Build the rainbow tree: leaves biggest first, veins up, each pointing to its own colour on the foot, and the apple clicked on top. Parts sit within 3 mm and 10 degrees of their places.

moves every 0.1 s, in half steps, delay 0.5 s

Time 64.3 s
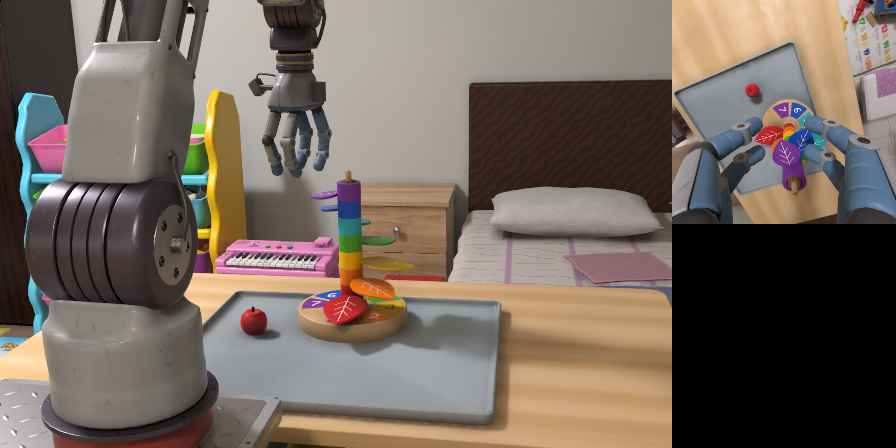C515 R475564579499600499553501585046t518469647i518531646m482531646r482469646e455463495

R473602462
R473600462
R478588467
R483568474
R489544483
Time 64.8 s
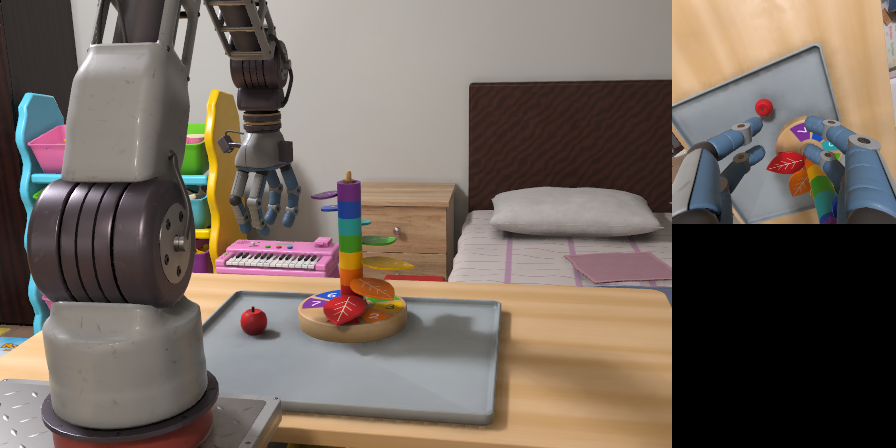C515 R465589571499600500554501584046t518469647i518531646m482531646r482469646e453465500

R494522491
R498506498
hold
hold
R498510498498502500500
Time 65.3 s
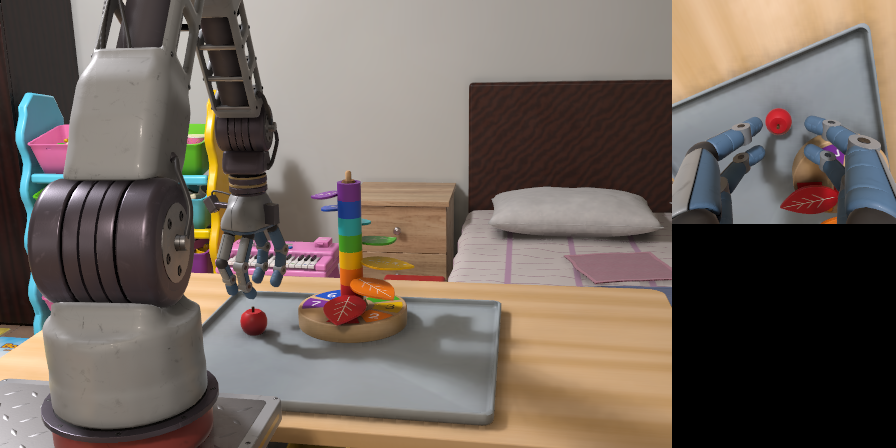C515 R460609563500600500554500584046t518469647i518531646m482531646r482469646e452470507

R499522496
R499536496
R501542496498500500500t500502500i500499500m500499500r500501500
R500540498t500505500i500496500m500495500r500505500
R500530500t500508500i500492500m500492500r500508500
Rt500510500i500490500m500489500r500510500
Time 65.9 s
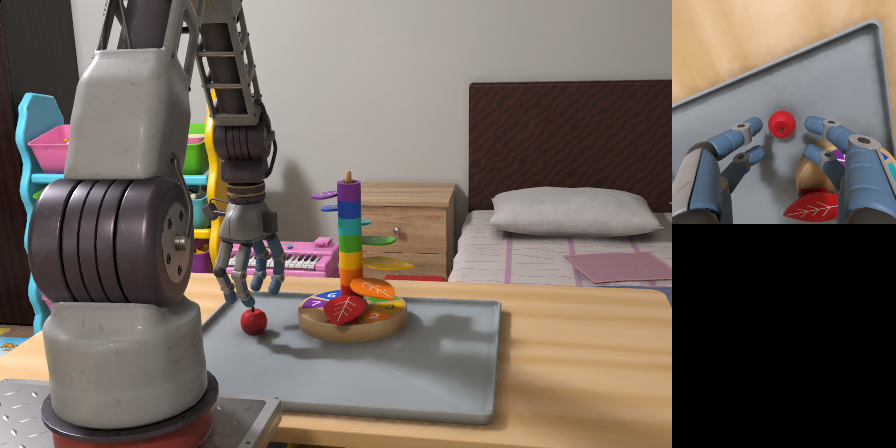C515 R460611563500600500554501584046t518469647i518531646m482531646r482469646e452471508

Rt500505500i500490500m500490500r500510500
R500500500t500505500i500496500m500495500r500504500
Rt500501500i500501500m500499500r500501500
Rt500507498i500492498m500491497r500509497
Rt500512495i500482494m500482493r500518493
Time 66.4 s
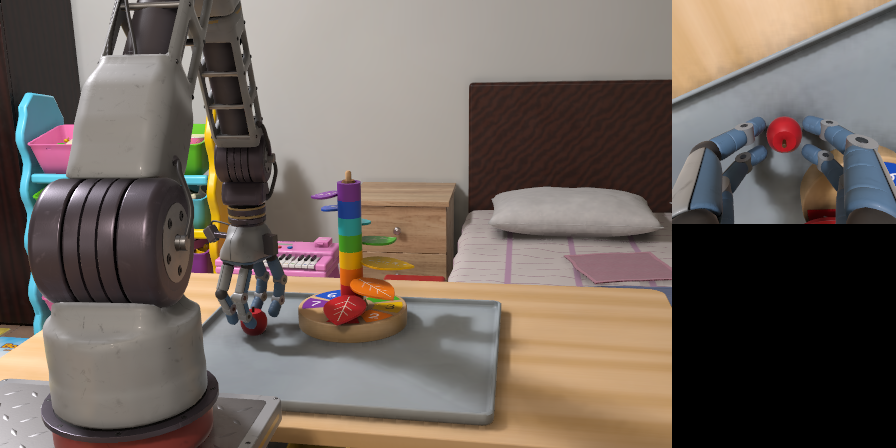C515 R460619562500600498554501584034t518476647i518526646m482526646r482475646e453476514

Rt500516493i500477491m500477490r500522491
R500490500
R500474500
R500448500m500480492
R502422500
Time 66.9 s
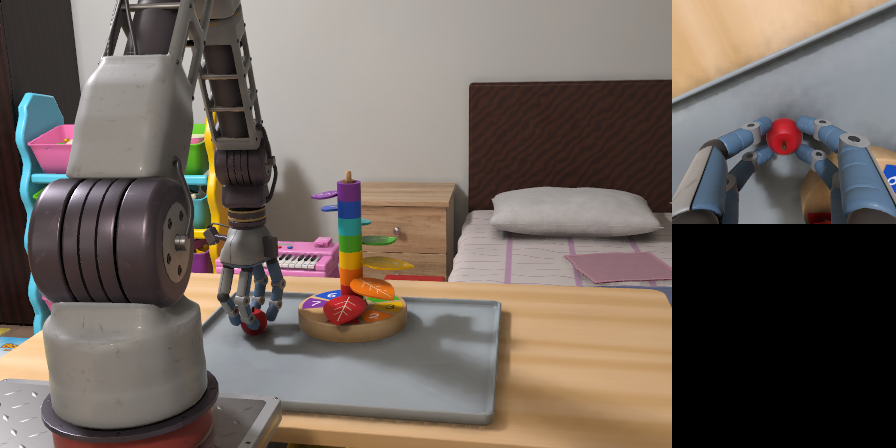C515 R460619562500600499554501584024t519481646i518520646m482520646r482481646e453476514

R504400501
R508390502
R514388503500500500500
R522388503
R532390505
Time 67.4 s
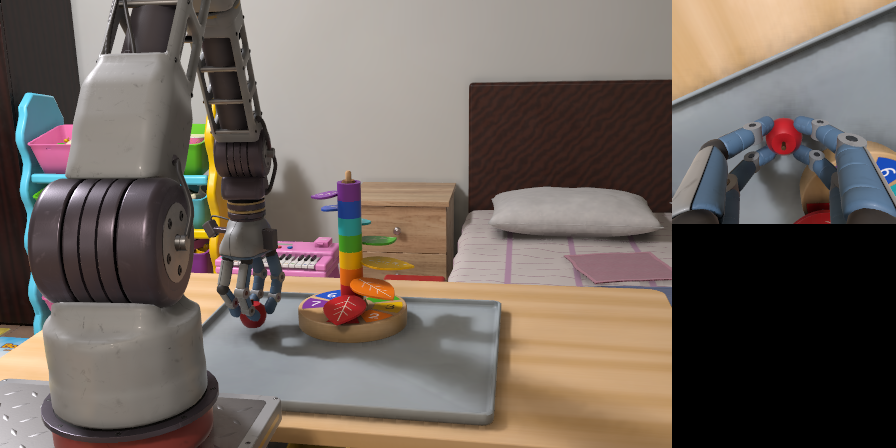C515 R460613562500600499554501584020t519482646i518519646m482518646r482482646e452470508

R540394506500500500500
R549398510
R559404513
R571414513
R581424515500500500500
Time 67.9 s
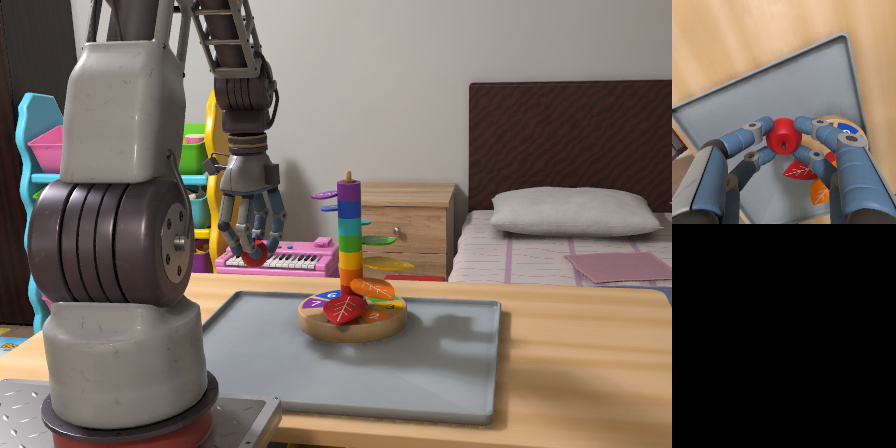C515 R463585563500600499554501584020t519482646i518519646m482518646r482482646e451460491

R590438517
R596454520
R588474519500500498500
R570490515
R545498508
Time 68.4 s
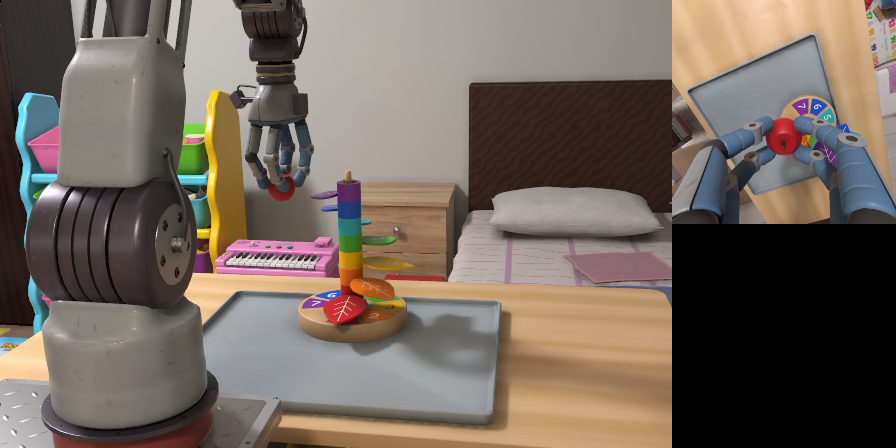C515 R477561566500600499554501584020t519482646i518519646m482518646r482482646e455457484

R523502505
hold
R502500500
hold
hold
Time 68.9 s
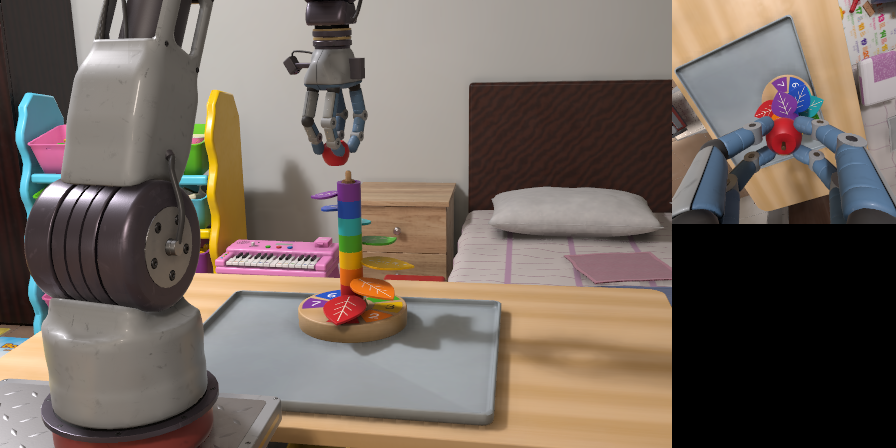C515 R498553570500600500554500584020t519482646i518519646m482518646r482482646e462460488

hold
R500510500498500500500
R500518500
R500524500498500500500
R500522498
R500524500t499514495i501479491m501481492r501520492
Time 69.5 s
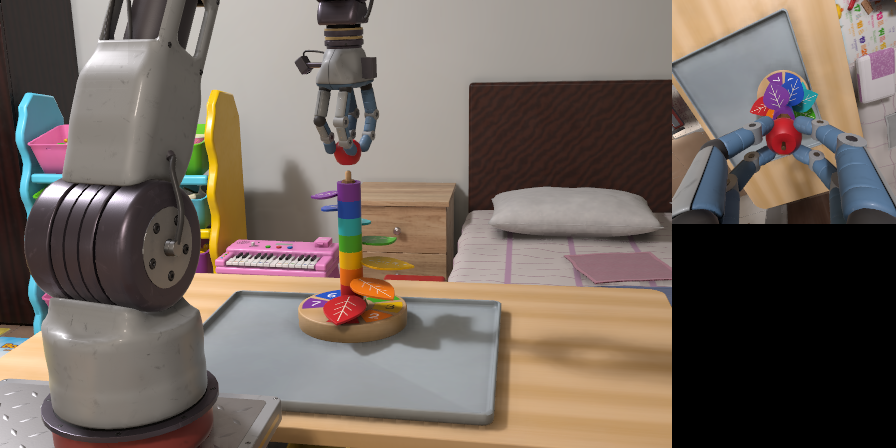C515 R500553571500600500554500584020t519482646i518519646m482518646r482482646e463460488

R500524500i501479491m501481492r501520492
R500524500i501479491m501481492r501520492
R500520500i501479491m501481492r501519492
R500522500i501479491m501481492r501519492
Ri500480492m500480492r500520492
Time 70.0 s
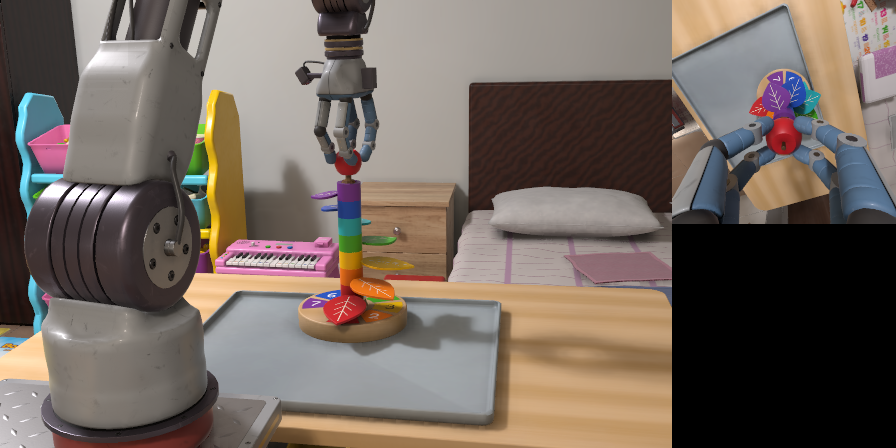C515 R500558570501600499554501584020t519482646i518519646m482518646r482482646e464461490

hold
hold
R500512498
R500506498
R500500498
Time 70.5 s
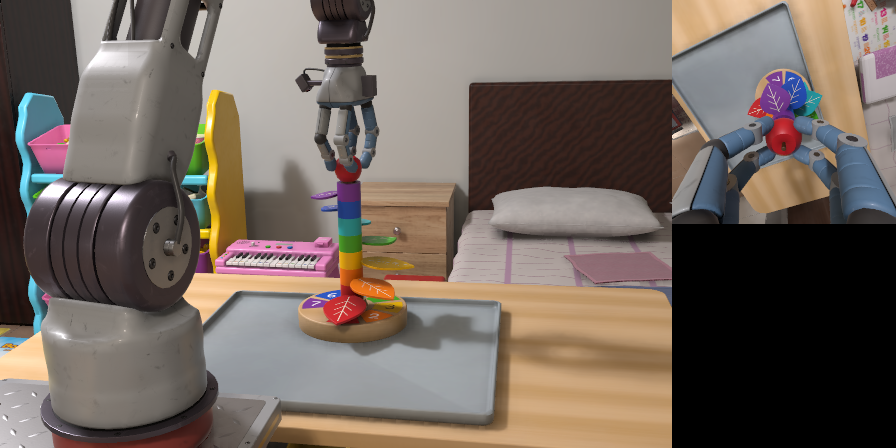C515 R500560571501600499554501584020t519482646i518519645m482517645r482482645e464462491

R500496500498500500500
R500496500
R500496500
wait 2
R500498498t500507497i500489496m500489496r500510496
R500500498t500500499i500499500m500499500r500501500
Rt500499500i500501500m500501500r500499500
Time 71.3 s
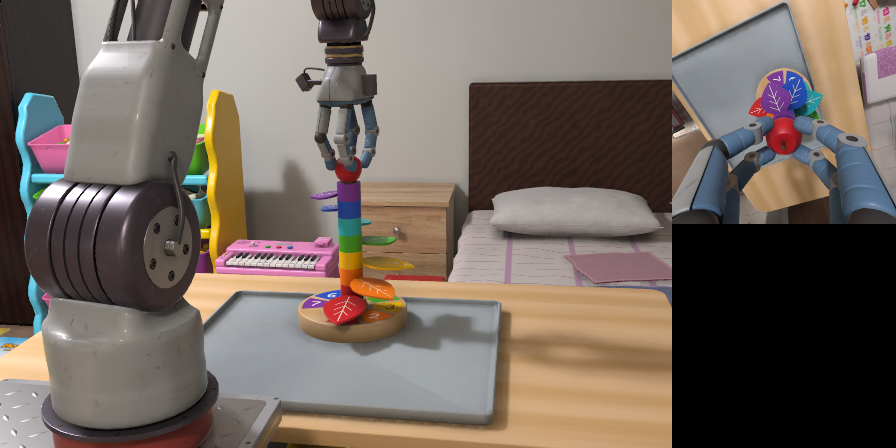C515 R500559571501600498554501584020t519482646i518519646m482517646r482482645e464462491

R500498500
R500496500t500499501i500501500m500500499r500499500
R500492500t500499500m500501500r500499500
R500478500t499495500i500504500m500505500r500495500
R500460498t499491500i500510500m500510500r500491500
R497432493i500508500r500491500
R493412486t500495500m500506500
R483410466t500498500
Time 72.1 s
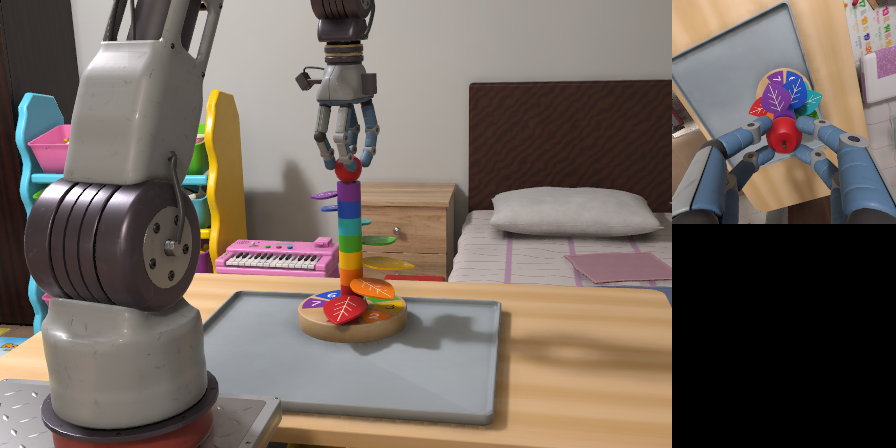C515 R500559570501600498554501584025t520480646i518522646m482520646r482481646e464461490

R476426450
R476450448
R482472461r500499500
R490490478
hold
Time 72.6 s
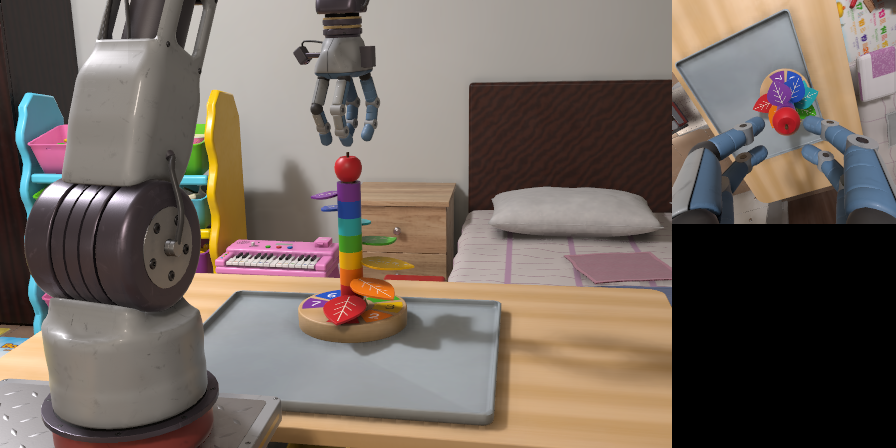C515 R499544569501600498554501584043t519471646i518530646m482529646r482471646e461457484

hold
hold
hold
hold
hold
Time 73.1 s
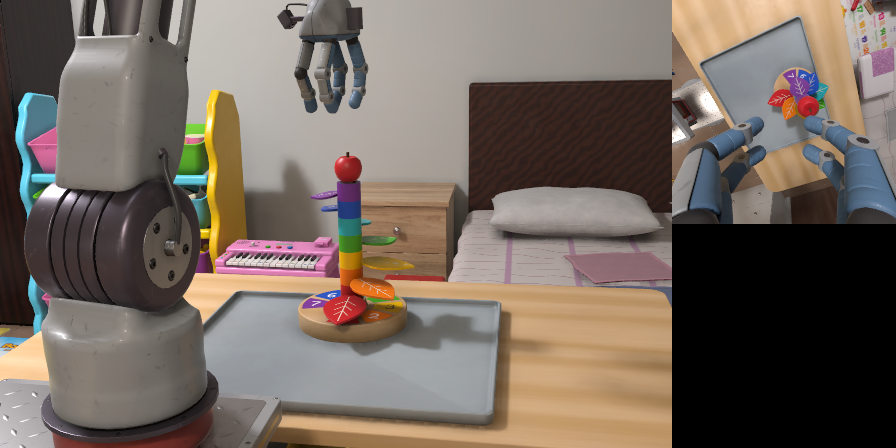C515 R495535559501600498554501584044t519470646i518530646m482530646r482470646e456453475

hold
hold
hold
hold
hold
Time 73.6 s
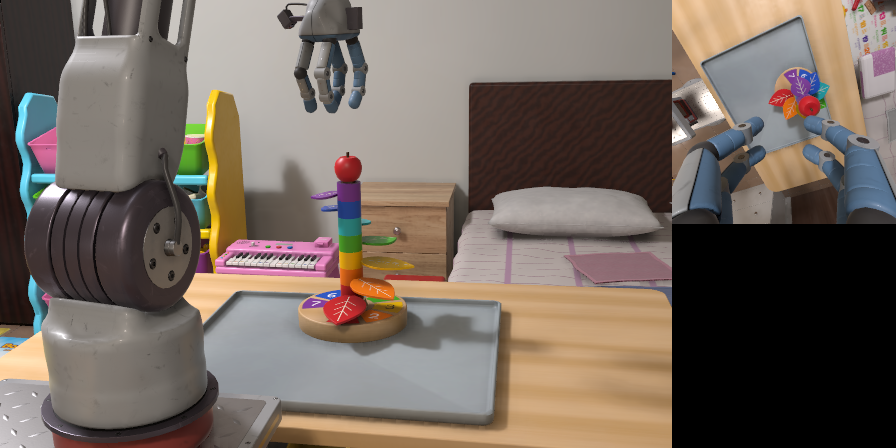C515 R495535559501600498554501584044t519470646i518530646m482530646r482470646e457453475

hold
hold
hold
hold
hold
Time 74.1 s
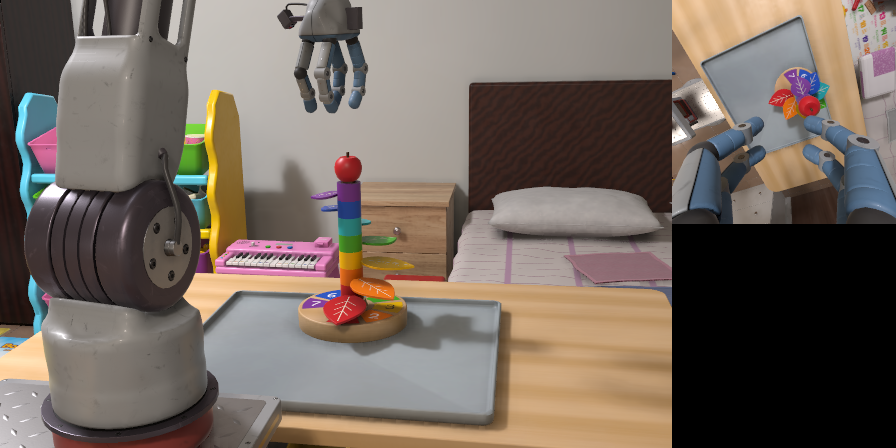C515 R495535559501600498554501584044t519470646i518530646m482530646r482470646e457454475

done
